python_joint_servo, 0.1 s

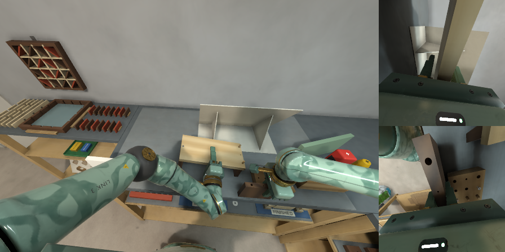R joints 64 62 -92 122 87 -87 -1, 340 -271 75, 0 0 -100, 100 0 0, 18. L joints 64 -13 -132 72 31 -127 -104, 477 -64 109, 100 0 0, 0 -16 99, 36. Torso joints 387. Base. Head 5 46. Camera 130 6 626, 70 6 -72, 8 -100 0
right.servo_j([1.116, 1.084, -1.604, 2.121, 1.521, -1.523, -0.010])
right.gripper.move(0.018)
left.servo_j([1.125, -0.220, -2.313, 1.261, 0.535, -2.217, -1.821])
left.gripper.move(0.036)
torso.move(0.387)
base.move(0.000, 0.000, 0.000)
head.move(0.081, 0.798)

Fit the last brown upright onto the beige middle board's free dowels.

right.servo_j([1.146, 1.096, -1.596, 2.151, 1.562, -1.558, 0.010])
right.gripper.move(0.000)
